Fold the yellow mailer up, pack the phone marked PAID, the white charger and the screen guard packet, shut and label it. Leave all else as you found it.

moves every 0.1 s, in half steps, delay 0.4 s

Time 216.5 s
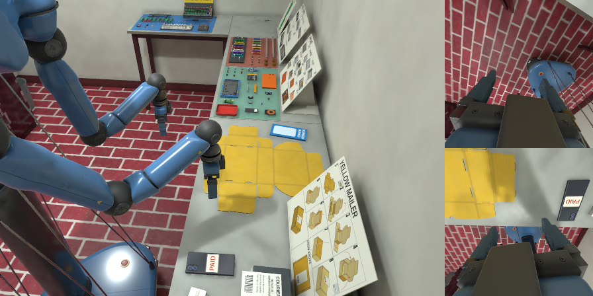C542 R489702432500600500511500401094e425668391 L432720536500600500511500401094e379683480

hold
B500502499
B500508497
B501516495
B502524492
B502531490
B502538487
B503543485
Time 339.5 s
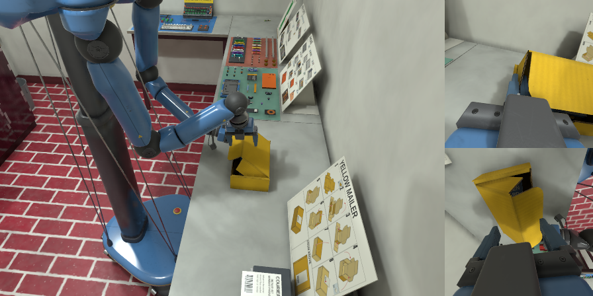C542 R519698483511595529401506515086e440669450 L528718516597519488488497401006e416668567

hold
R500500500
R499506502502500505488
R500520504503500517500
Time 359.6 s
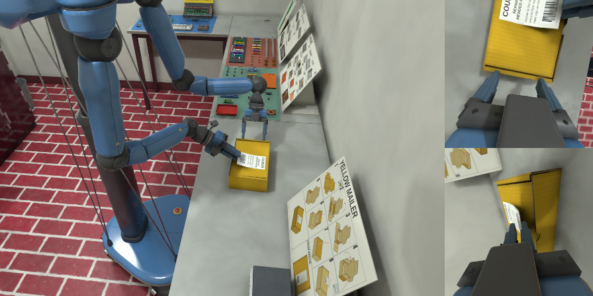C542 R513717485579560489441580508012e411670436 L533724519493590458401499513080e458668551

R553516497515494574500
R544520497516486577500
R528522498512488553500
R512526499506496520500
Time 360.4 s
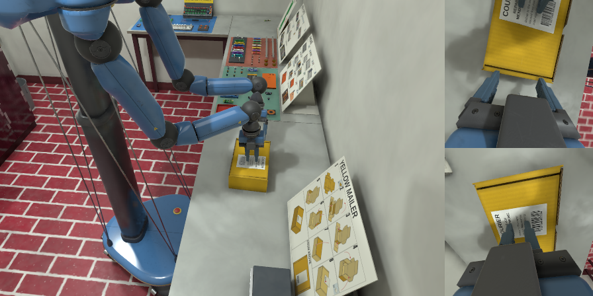C542 R529722483503600499401503514024e452665457 L533724519493590458401499513080e457668551

R503482499500500500540
R502492501500500500540
R502500501500500500540
R502502501500500500540
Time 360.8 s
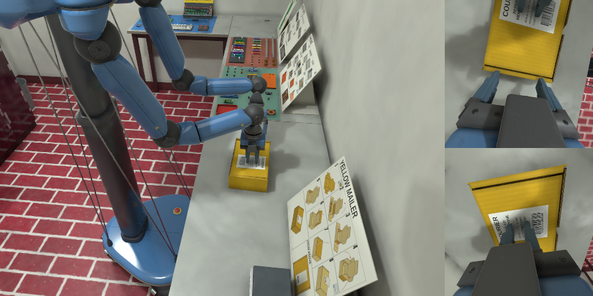C542 R529722483503600500401503513024e452665456 L533724519493590458401499513080e458668551

R503500499500500500530
hold
hold
R502502501
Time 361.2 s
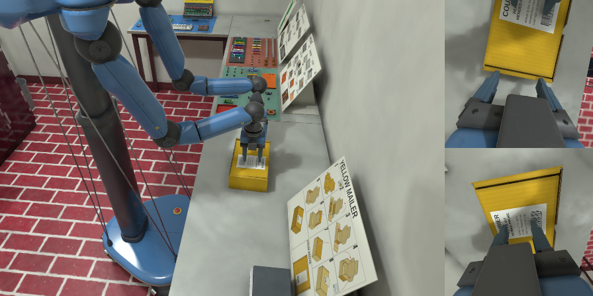C542 R529721483503600500401503513063e452665456 L533724519493590458401499513080e458668551

R502512501
R502522501
R500520500
hold
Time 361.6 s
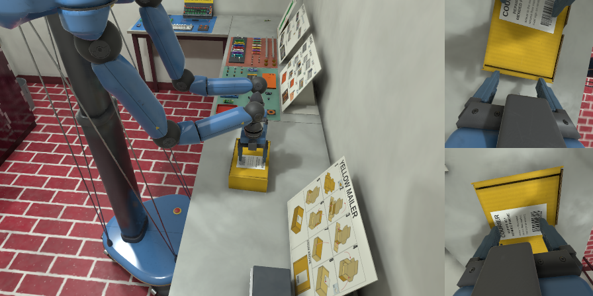C542 R529721483503600500401503513086e452665456 L533724519493590458401499513080e458668551

R500498500
R500484500
R503482499
R503492499
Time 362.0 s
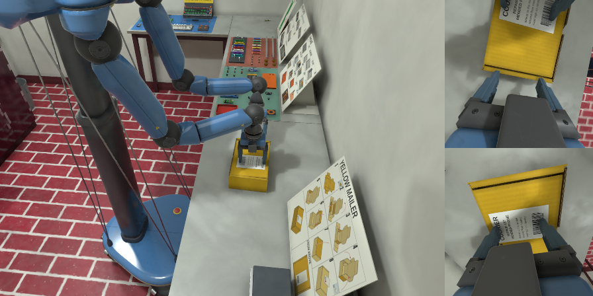C542 R529723483503600500401503513086e452665457 L533724519493590458401499513080e458668551

hold
R502500501
R500498500500500500508 L500510500502500496514
R490472480502488487500 L501490512503496490500
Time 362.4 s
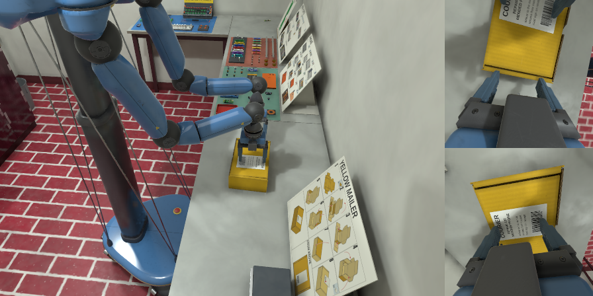C542 R529721483503600500401503513086e452665456 L533724519493590458401499513080e458668551

R476442453504474473500 L500462527505492485500
R458438431500470471500 L490444540511488486500
R443452415494472480500 L477444547521486493500
R437468405491476487500 L470452554526482497500
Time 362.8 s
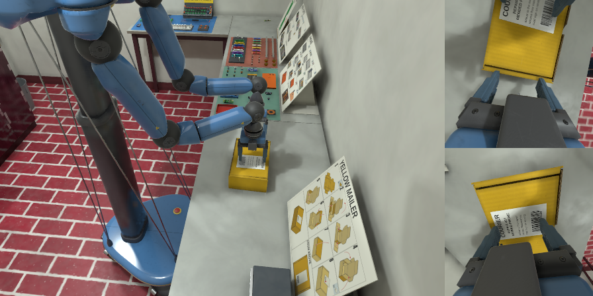C542 R529718481507600501401507510093e449666455 L533723520495591458401501512080e456668551

R434478402490480493500 L468458558526478501500
R436482403488484497500 L467462560525474503500
R440484407488486497500 L469464556522474504500
R458490435490490497500 L476474540516482503500
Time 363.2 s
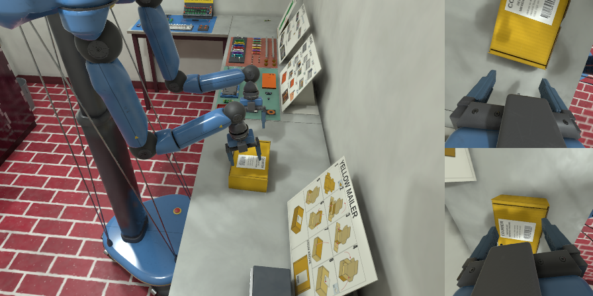C542 R518707464523597502403523489094e429671447 L529712530506596471400507502094e448670552

R479496470 L489488519508492502500
hold
L502500501
hold
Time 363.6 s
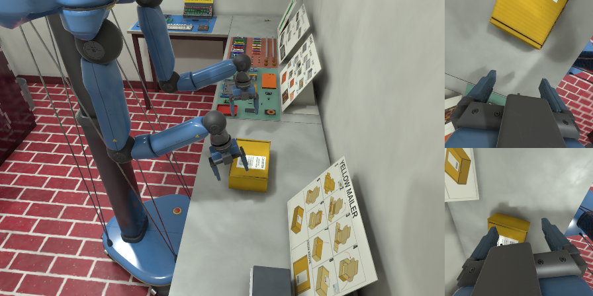C542 R506704445526596498406525477094e414671445 L523704541507599487401506486094e442671552

R500500500 L500500500
hold
hold
R498498499
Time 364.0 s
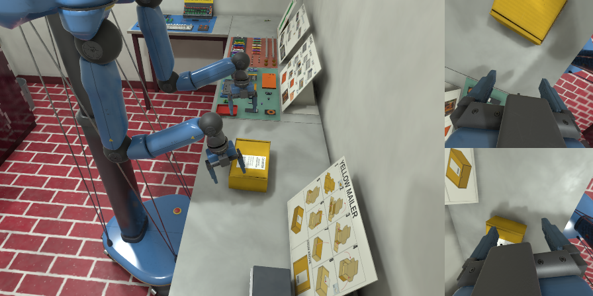C542 R506704444526596497406525477094e414671445 L522704542507599488401505485094e442671552

R496498498 L497500501
hold
hold
hold
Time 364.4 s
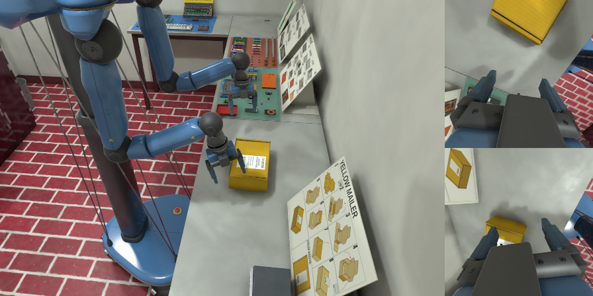C542 R505703444526596497406525477094e414671445 L522704542507599489401505485094e442671552

hold
hold
hold
hold
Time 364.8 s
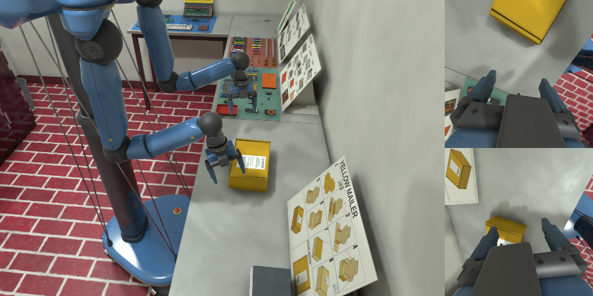C542 R505703444526596497406525477094e413671445 L522704542507599488401505485094e442671552

hold
hold
hold
hold
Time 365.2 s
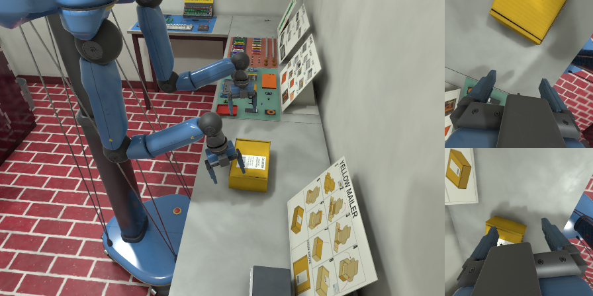C542 R505703444526596497406525477094e413671445 L522704542507599488401505485094e442671552

done
